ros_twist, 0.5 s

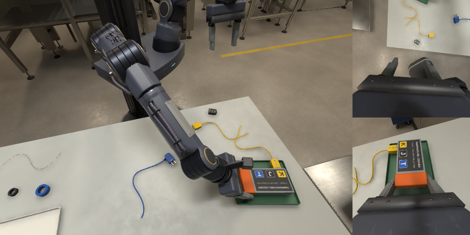R 758 -286 21, 55 46 -70, 63 -77 0, 79. L 474 -12 266, 22 -14 -97, -58 -82 -1, 71. Camera 705 -552 575, -40 47 -79, 78 63 -2

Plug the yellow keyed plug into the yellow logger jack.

right_twist: {linear: {x: 0.000, y: 0.001, z: 0.001}, angular: {x: 0.00, y: 0.00, z: 0.00}}
right_gripper: {position: 0.090}
left_twist: {linear: {x: 0.000, y: 0.000, z: 0.000}, angular: {x: 0.00, y: 0.00, z: 0.00}}
left_gripper: {position: 0.071}
